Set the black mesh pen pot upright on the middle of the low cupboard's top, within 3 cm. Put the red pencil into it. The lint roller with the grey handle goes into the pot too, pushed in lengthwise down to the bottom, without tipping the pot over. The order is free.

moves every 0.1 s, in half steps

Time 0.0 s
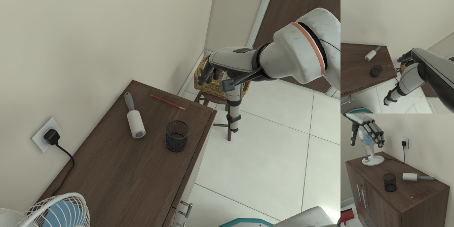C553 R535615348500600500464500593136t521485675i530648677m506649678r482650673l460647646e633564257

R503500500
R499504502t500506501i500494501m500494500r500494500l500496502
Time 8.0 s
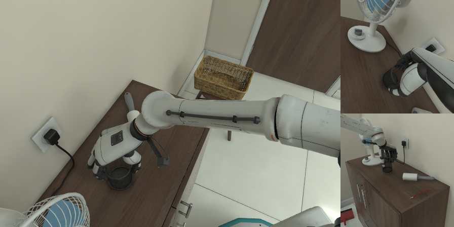C553 R464678326498600499403498478071t521520676i530612678m506612678r482606673l461608655e579573292

R495516493
R500508497500498500500
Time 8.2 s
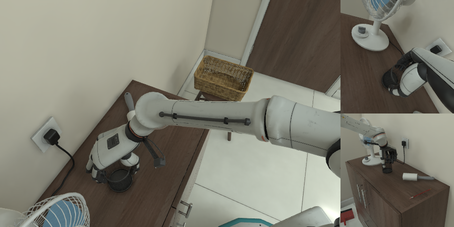C553 R464680325500600500403500475071t521520676i530612678m506612678r482606673l461608655e577574292

R501506498
hold
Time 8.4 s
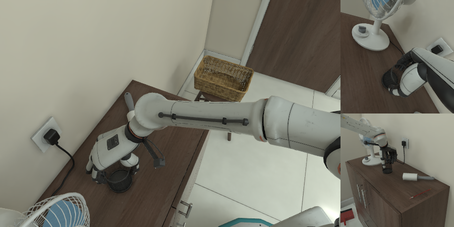C553 R464681325500600500403500474071t521519676i530612678m506612678r482606673l461608655e577574293

hold
R503500500t500514499i500492499m500495499
R503498500t500506500i500496500m500498500
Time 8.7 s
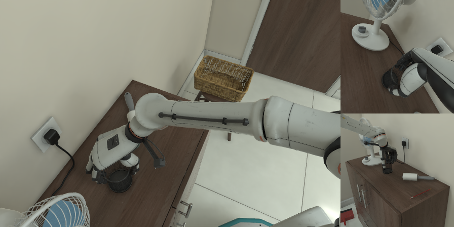C553 R463681325500600500403500474072t521519677i530612678m506612678r482606673l461608655e577574293

Rt500499500i500501500m500501500
R504496498r500501500l500501500
R504488498t500499500i500502500m500502500r500502500l500502500
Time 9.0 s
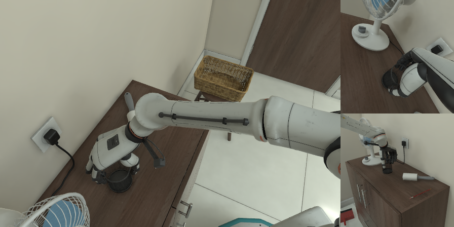C553 R464681325500600500403500474074t521517677i530613678m506613678r482606673l461608655e577574293

R501480498t500498500i500502500m500502500r500503500l500503500
R500466503t500496500i500504500m500504500r500505500l500505500
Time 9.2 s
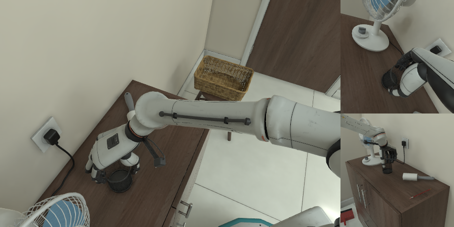C553 R464679325500600500403500474076t521517677i530614678m506614678r482607673l461610655e577574292

R502456507t500492500i500509500m500509500r500515500l500515500
R505450522497502500500t500490500i500512500m500512500r500518500l501515500
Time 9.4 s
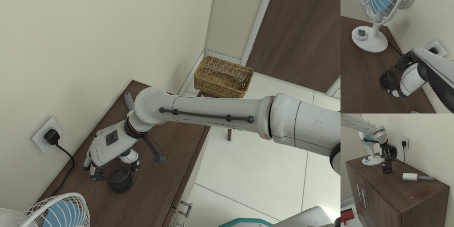C553 R464675326500600500403500474084t521513677i530618678m506618678r482613673l461617656e578573292

R506452541494504501500r500514500l501510499
R508464563490504500500l500503499
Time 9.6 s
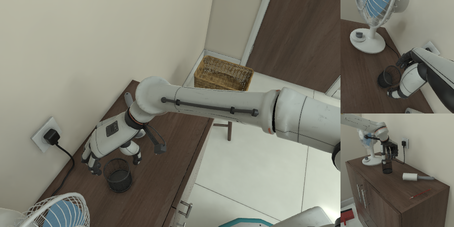C553 R464669330499600498403499476098t521507677i530626678m505626678r482626673l462626655e579573293

R510478583487504500500m500501500r500502500l499504499
R512494603485504503500l499503499
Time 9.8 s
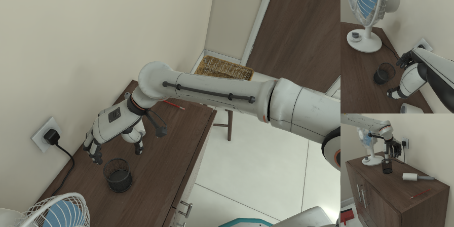C553 R465667338500600493403498477100t521506677i530627678m505627678r482627673l461628654e578576298

R515508615484504507500
R514516622485502509500l500501500
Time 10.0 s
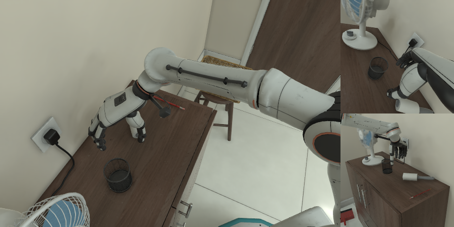C553 R466667351497599487403494478100t521505677i530627678m505627678r482627673l461629654e575580306

R515516621487500510500l501500500
R516518619490498512500l501500500
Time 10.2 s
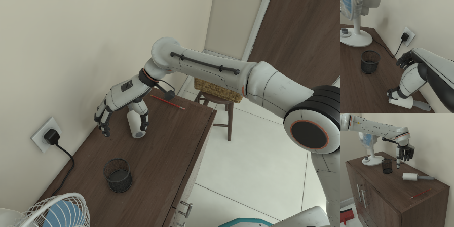C553 R467669364494598482403490478100t521505677i530627678m505627678r482627673l461630654e573588316

R516518616495496516500l500500501
R515518615498494519500
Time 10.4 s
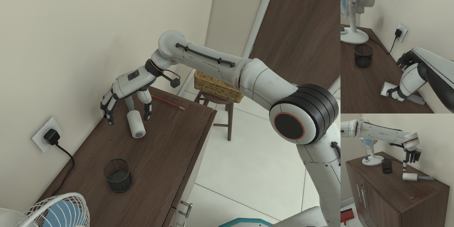C553 R468671377488597479404484477100t521505677i530627678m505627678r482627673l461630654e572597325

R516516611502494520500
R514514591505494519500
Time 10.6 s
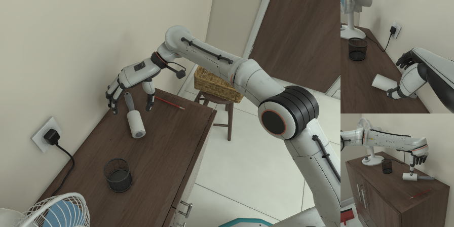C553 R470673389482596479406477474100t521505677i530627678m505627678r482627673l461630654e571607333

R512510571507494516500
R508508550507496511500
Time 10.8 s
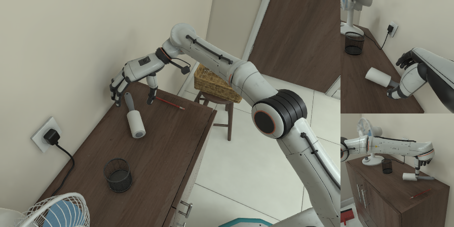C553 R471674398476595481409471471100t521505677i530627678m505627678r482627673l461629654e572616339

R504504529506498508500
R503500513
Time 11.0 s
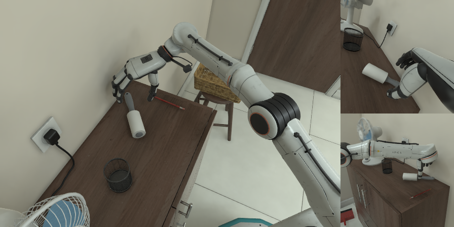C553 R471675402474595482410469469100t521505677i530627678m505627678r482628673l461629654e572621341

hold
hold
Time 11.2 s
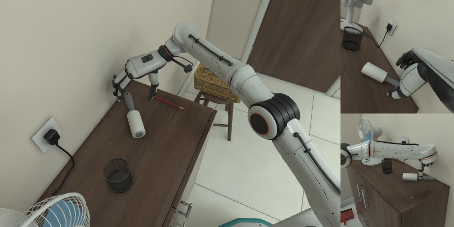C553 R471675402473595483410469469100t521505677i530627678m505627678r482628673l461629654e572622341

hold
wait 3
R503498497
